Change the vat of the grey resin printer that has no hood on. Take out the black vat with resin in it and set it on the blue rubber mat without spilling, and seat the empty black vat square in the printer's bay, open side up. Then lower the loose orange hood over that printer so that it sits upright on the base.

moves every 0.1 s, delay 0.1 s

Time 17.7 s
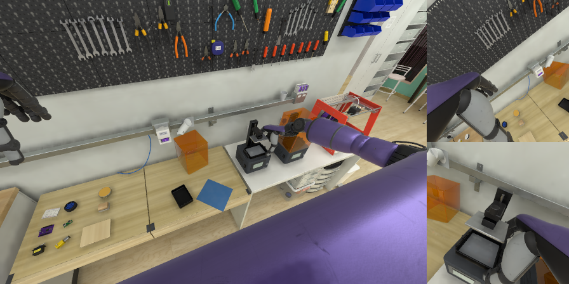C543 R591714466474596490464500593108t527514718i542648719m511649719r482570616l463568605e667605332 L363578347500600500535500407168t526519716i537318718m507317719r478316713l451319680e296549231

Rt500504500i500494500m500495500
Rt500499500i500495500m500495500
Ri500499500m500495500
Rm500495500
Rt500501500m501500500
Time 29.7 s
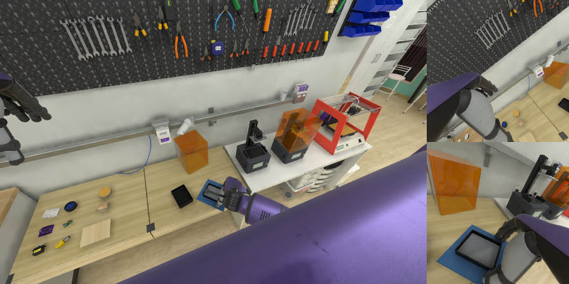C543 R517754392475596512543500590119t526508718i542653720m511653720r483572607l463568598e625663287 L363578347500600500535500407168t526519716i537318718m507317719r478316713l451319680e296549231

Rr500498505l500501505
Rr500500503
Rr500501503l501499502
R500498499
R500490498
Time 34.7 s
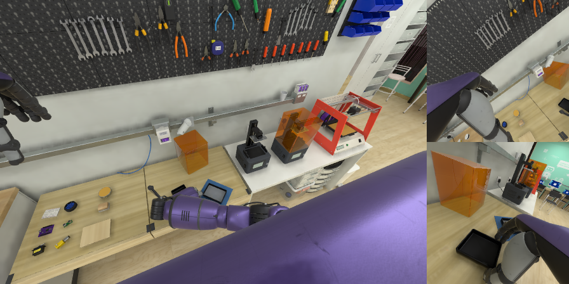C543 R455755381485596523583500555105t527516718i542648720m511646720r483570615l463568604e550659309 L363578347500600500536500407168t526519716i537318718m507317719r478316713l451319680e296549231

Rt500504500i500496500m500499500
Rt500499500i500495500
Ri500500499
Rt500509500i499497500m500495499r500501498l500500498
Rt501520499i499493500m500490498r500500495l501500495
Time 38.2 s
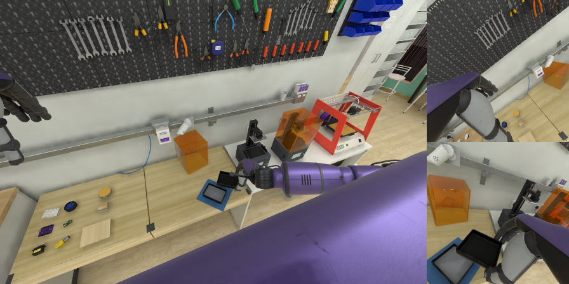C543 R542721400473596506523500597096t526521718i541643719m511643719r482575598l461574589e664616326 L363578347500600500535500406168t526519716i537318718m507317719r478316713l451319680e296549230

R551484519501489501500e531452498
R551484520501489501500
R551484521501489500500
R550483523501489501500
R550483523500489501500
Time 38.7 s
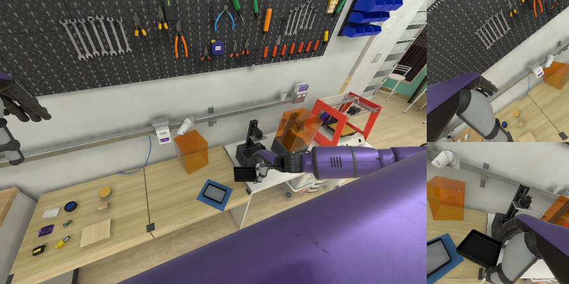C543 R568714410473596499500501600096t526521718i541643719m511643719r482575598l461574589e684588322 L363578347500600500535500407168t526519716i537318718m507317719r478316713l451319680e296549231

R550484523501489500500
R548483522501490500500t503526497
R540486517501492501500
R531488514502495501500
R526491511502496500500
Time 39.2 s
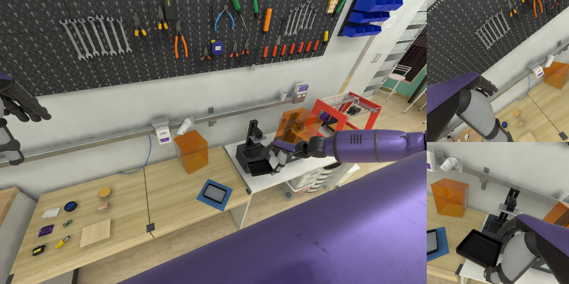C543 R591707420472596493478501598096t527521718i541643719m511643719r482575598l461574589e691569318 L363578347500600500536500407168t526519716i537318718m507317719r478316713l451319680e296549230

R524491511502496499500
R522492512501496499500
R519493512500497500500
R517493512500497500500
R515493516501496499500
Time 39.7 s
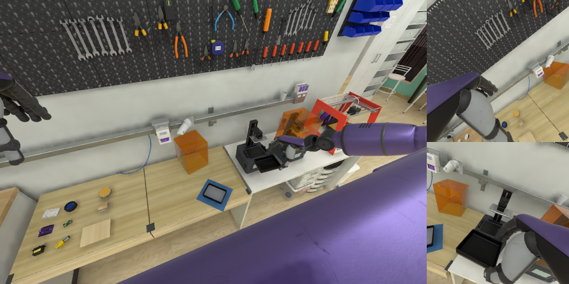C543 R603704427473596491470500595096t527521718i541643719m511643719r482575598l461574589e692564317 L363578347500600500536500407168t526519716i537318718m507317719r478316713l451319680e296549231

R512493522501496500500t501526497m499486498
R504494528
R497496532501499500500
R490498534
R488498534
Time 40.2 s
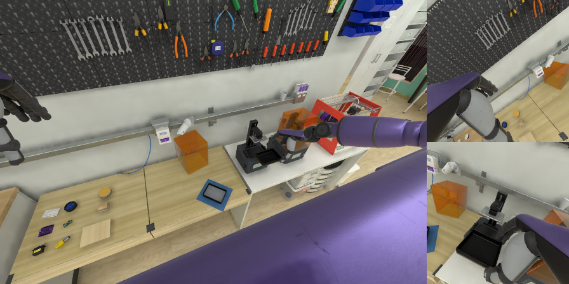C543 R605702441473596489464501593096t527521718i541643719m510643719r482575598l461574589e689568322 L363578347500600500536500407168t526519716i537318718m507317719r478316713l451319680e296549230

R487498534e472525532
R488498534
R488498532
R489499527t500526497i500487499
R490500519502501501500
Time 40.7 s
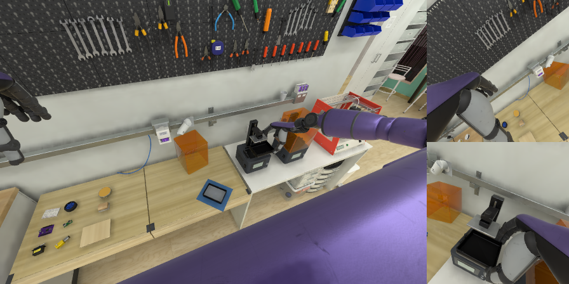C543 R598702459473596488464501593096t527521718i541643719m510643719r482575598l461574589e679578334 L363578347500600500536500407168t526519716i537318718m507317719r478316713l451319680e296549230

R491499511501502503500
R493501504500502504500
R493501502500501505500
R494501501500501506500
R494502500500501505500
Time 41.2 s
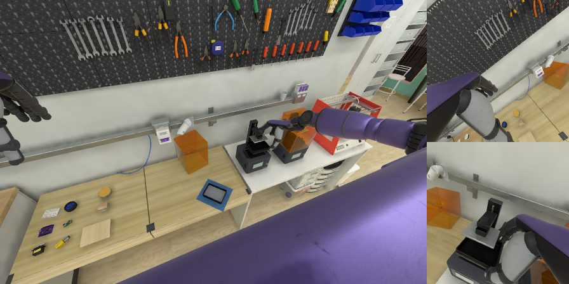C543 R593702465467593487464500593096t526521718i542643719m510643719r482575598l461574589e673584338 L363578347500600500536500407168t526519716i537318718m507317719r478316713l451319680e296549231

R496501499500501503500
R499499499
hold
R501498499500500501500
R501498499
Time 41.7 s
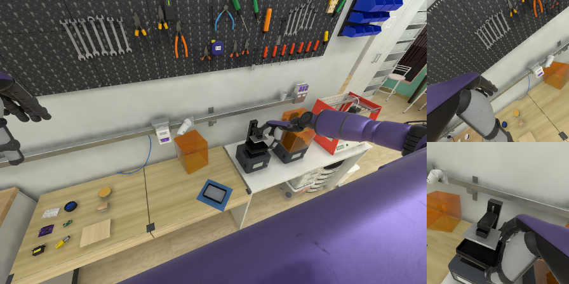C543 R591703465463592487465500594096t526521718i542643719m510643719r482575598l461574589e672586338 L363578347500600500536500407168t526519716i537318718m507317719r478316713l451319680e296549231

hold
hold
hold
hold
R501498498
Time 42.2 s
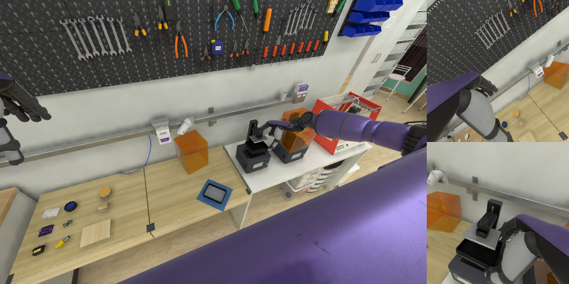C543 R591703465463592487465500594096t526521718i542643719m510643719r482575598l461574589e672587338 L363578347500600500536500407168t526519716i537318718m507317719r478316713l451319680e296549231

R501498498500499500500
hold
hold
R500503498
R501507498500500501500
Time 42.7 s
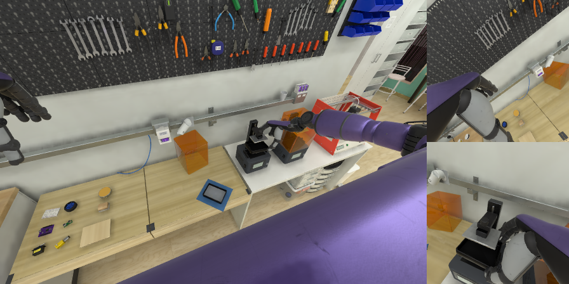C543 R591703465463592486464500593096t526521718i542643719m510643719r482575598l461574589e672587338 L363578347500600500536500407168t526519716i537318718m507317719r478316713l451319680e296549231

R501509498
R501508499501501501500
R501506499501501500500e484510512
R503504499
R502500500501500499500
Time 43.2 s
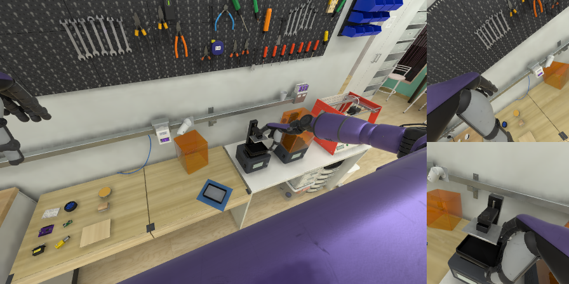C543 R592708465463592487464499593096t526521718i542643719m510643719r482575598l461574589e670589338 L363578347500600500536500407168t526519716i537318718m507317719r478316713l451319680e296549231

R501501498501500498500
R500501498502500497500
R500500499502500497500
R500500499501500497500
R500500499501500497500
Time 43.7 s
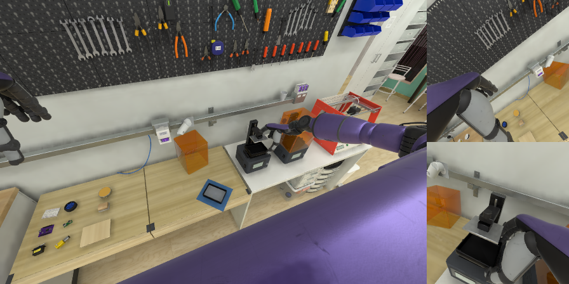C543 R592709465467594489464499593096t527521718i542643719m510643719r482575598l461574589e671588339 L363578347500600500536500407168t526519716i537318718m507317719r478316713l451319680e297549231

R500502498501500497500
R499504498501500497500
R499506498501500498500
R499507498501500498500
R500506498
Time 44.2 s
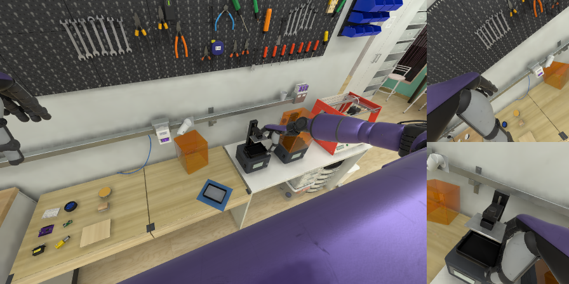C543 R591712465472595490464499593096t527521718i542643719m510643719r482575598l461574589e670587340 L363578347500600500536500407168t526519716i537318718m507317719r478316713l451319680e297549231

R500503499
R500501498
R500499498
hold
hold
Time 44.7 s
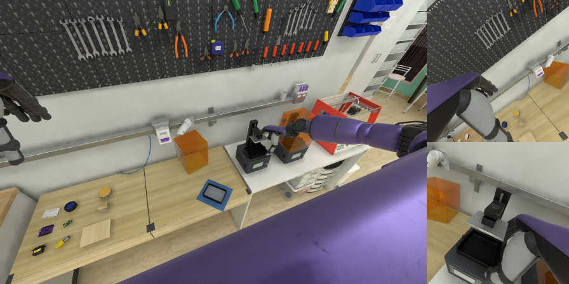C543 R591714465472596490464499593096t526521718i542643719m510643719r482575598l461574589e670588340 L363578347500600500536500407168t526519716i537318718m507317719r478316713l451319680e296549231

hold
Rt501519498i499491499m500490498
Rt500506500i500497500m500496500
Rt500499500i500501500m500501500l500500501
Rt500498500i500502500m500502500l500500501
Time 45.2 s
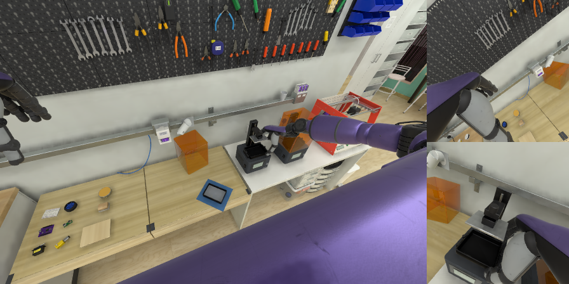C543 R591714465472596490464499593098t526519718i542643719m511643720r482575598l461574589e670588340 L363578347500600500536500407168t526519716i537318718m507317719r478316713l451319680e296549231

Rt500498500i500503500m500503500l501500500
R500500499t500497500i500504500m500504500l501500500
Rt500491500i500510500m500509500r501496505l501497506
Rt500493500i500511500m500507500r500496511l500498506
Rr500497508l501498505
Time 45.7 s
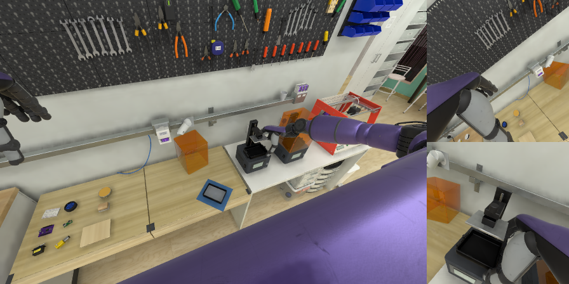C543 R591714465472596490464499593114t526512718i542653719m511652719r483572602l461571593e669588340 L363578347500600500536500407168t526519716i537318718m507317719r478316713l451319680e296549231

Ri499500500l502496506
Ri500497500m500501500r500500504l502497506
Ri500497500l501498505
Rr500500504l501500503
Rt500501500r500500504l501501503
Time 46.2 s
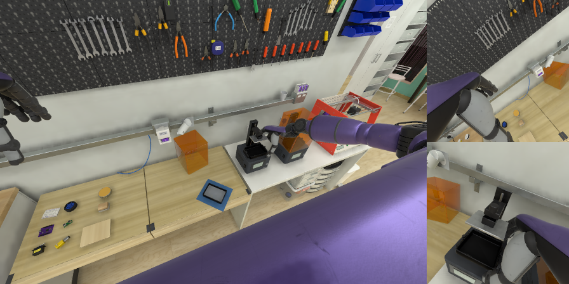C543 R591714465472596490464499593118t526510718i542654719m511654719r483570611l463567602e669588340 L363578347500600500536500407168t526519716i537318718m507317719r478316713l451319680e296549231

R501497499r500500504
R504490500
R507482501
R510474502
R509470501
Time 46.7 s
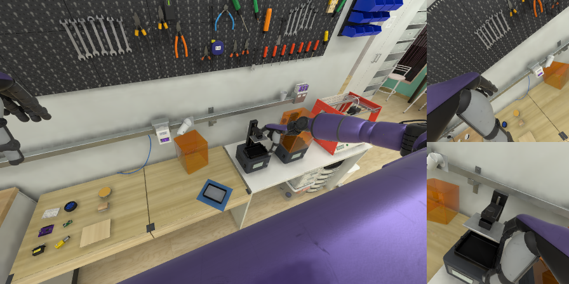C543 R593710465472596491465499594117t526510718i542654719m511654719r483570616l463569604e671586340 L363578347500600500535500407168t526519716i537318718m507317719r478316713l451319680e296549231

R510466501
R507461499e498489507
R505455495
R503449493
R503446491
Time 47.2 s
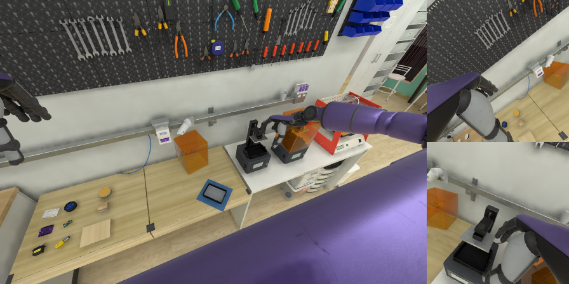C543 R597690465473596492465498594117t526510718i542654719m511654719r483570616l463569604e678575336 L363578347500600500535500407168t526519716i537318718m507317719r478316713l451319680e296549230

R502446491
R497448492498500501500
R492451493498502501500
R483457494499504502500
R477463495499506502500
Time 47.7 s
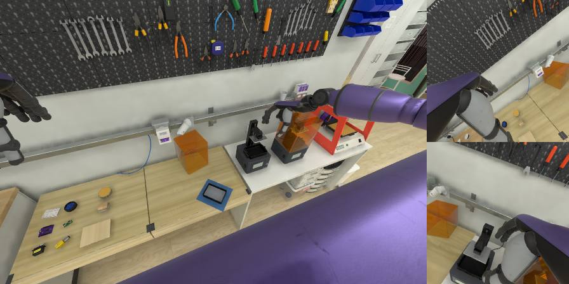C543 R595662461472596493469498595117t526510718i542654719m511654719r483570616l463569604e686564328 L363578347500600500535500407168t526519716i537318718m507317719r478316713l451319680e296549231

R476474496499506501500
R479482499499505501500
R482489499499504502500e485507520
R483491499499504502500e485507520
R476489498500506502500e483509522
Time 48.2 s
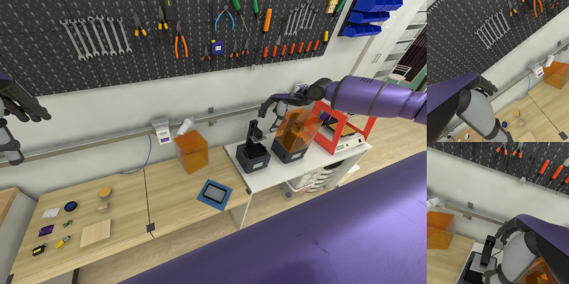C543 R583652461469595496480498598117t526510718i542654719m511654719r483570616l463569604e686561329 L363578347500600500536500407168t526519716i537318718m507317719r478316713l451319680e296549230

R466490497501509502500
R455495497501512501500
R449502497501513501500
R447510497501513502500
R449517497500513502500
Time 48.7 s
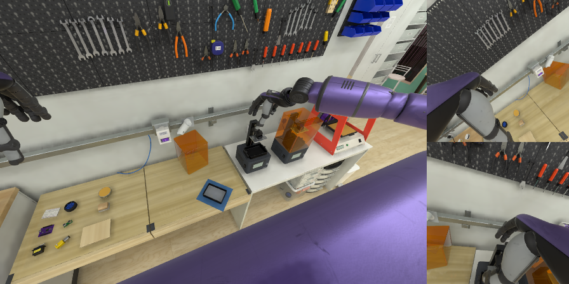C543 R562649461466594504502496600117t526510718i542654719m511654719r483570616l463569604e680565336 L363578347500600500536500407168t526519716i537318718m507317719r478316713l451319680e297549231

R449521497500512502500e455532539
R449521497501512502500e451532538
R449521497501513502500
R449521496501513502500
R449521496500513501500
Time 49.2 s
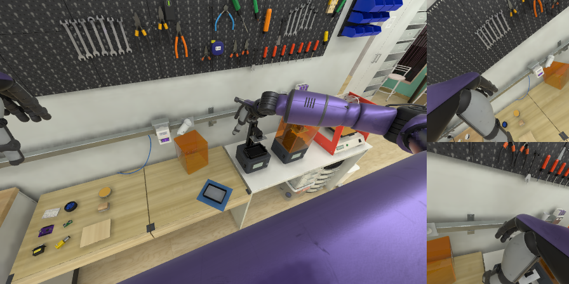C543 R535659462464592514528496596117t526510718i542654719m511654719r483570616l463569604e662579351 L363578347500600500536500407168t526519716i537318718m507317719r478316713l451319680e297549231

R449522496500513501500e435534531
R448521497501513501500e432532528
R449521497501513501500e429532524
R449520496501513502500e426531520
R449520496501513502500e424529516
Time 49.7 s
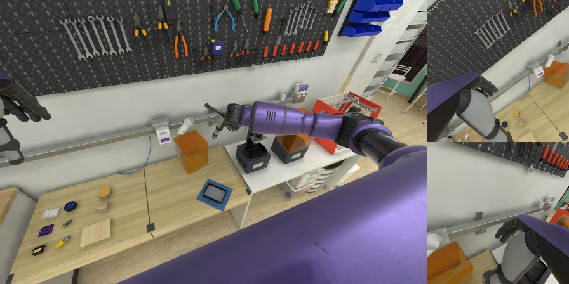C543 R509670462465591524552498585117t526510718i542654719m511654719r483570616l463569604e634595364 L363578347500600500536500407168t526519716i537318718m507317719r478316713l451319680e297549231

R449520496501513501500e420527512
R449521497501513501500e418525507
R448521496502514501500e416523503
R449520496502514502500e416520499
R454518496502512502500e421515495
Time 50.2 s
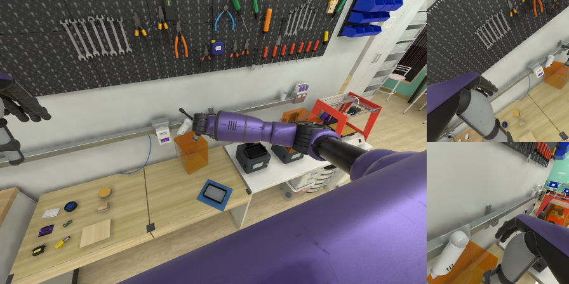C543 R482681462470590533572499569117t526510718i542654719m511654719r483570616l463569604e598607369 L363578347500600500536500407168t526519716i537318718m507317719r478316713l451319680e297549231

R461515496502510501500e429510492
R471511496502508501500e443506492
R480508496501505501500
R491503497501502501500
R498501497
